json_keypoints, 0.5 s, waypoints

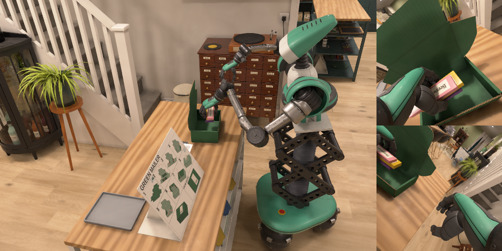R 440 -278 999, -1 1 -100, 100 9 -1, 41, tips 15 19 124, 21 75 126, 4 74 125, -13 76 122, -27 77 110. L 540 21 924, -1 -8 -100, -100 -1 1, 43, tips 16 -18 124, 21 -76 125, 4 -76 124, -12 -76 122, -27 -74 110. Base. Camera 395 1587 1884, 15 -82 -55, -99 -13 -6
{"right": {"points": [440.8, -278.7, 1118.9, 409.7, -280.7, 999.1, 470.2, -275.5, 998.7], "thumb": [15.2, 18.9, 124.1], "index": [20.7, 74.9, 125.7], "middle": [4.1, 74.4, 125.3], "ring": [-13.0, 75.5, 121.9], "little": [-27.1, 77.4, 109.6]}, "left": {"points": [541.4, 30.3, 1043.6, 508.1, 20.2, 924.5, 571.4, 21.0, 923.5], "thumb": [16.0, -18.0, 124.2], "index": [21.0, -76.3, 125.2], "middle": [4.2, -76.2, 124.5], "ring": [-12.2, -76.2, 121.7], "little": [-27.2, -73.9, 109.6]}, "base": [0.0, 0.0, 0.000]}

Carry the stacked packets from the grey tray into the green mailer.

{"right": {"points": [440.7, -278.6, 1118.9, 409.7, -280.5, 999.1, 470.0, -275.3, 998.7], "thumb": [15.4, 19.0, 123.8], "index": [20.7, 74.7, 125.7], "middle": [4.1, 74.0, 125.5], "ring": [-13.0, 75.4, 121.9], "little": [-27.1, 77.3, 109.6]}, "left": {"points": [556.4, 13.6, 962.9, 531.2, 3.2, 843.5, 579.9, 3.8, 843.1], "thumb": [16.5, -32.0, 121.6], "index": [20.7, -68.7, 124.0], "middle": [4.4, -71.5, 123.1], "ring": [-12.8, -74.6, 120.9], "little": [-27.2, -73.7, 109.7]}}
